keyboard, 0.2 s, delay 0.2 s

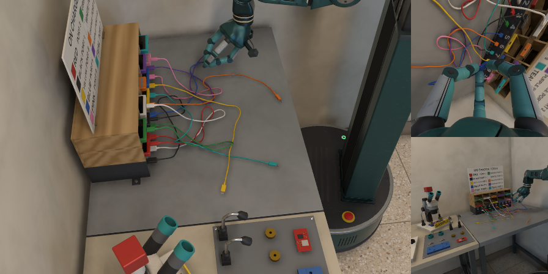R -45 932 1033, -69 68 -25, -71 -71 2, 13, tips 0 -10 153, 20 12 152, -9 5 153. Base. Camera 1058, -5 78 62, 100 6 0

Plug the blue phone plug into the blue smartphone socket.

> a32 r11 s4 k11 e9 j4 x13
